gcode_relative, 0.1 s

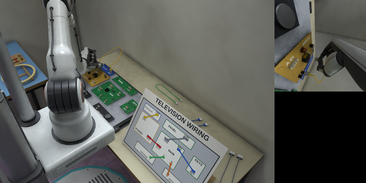R 466 459 86, 87 0 -50, 1 100 0, 0, tips 23 61 154, 26 78 157, 9 64 89, -14 61 79, -31 59 72. Base. Camera -142 -636 967, 47 57 -67, 77 -64 0

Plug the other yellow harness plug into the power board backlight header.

G91 G1 X4.8 Y-0.7 Z5.0 A1.6 B1.8 C-2.3 S0.0
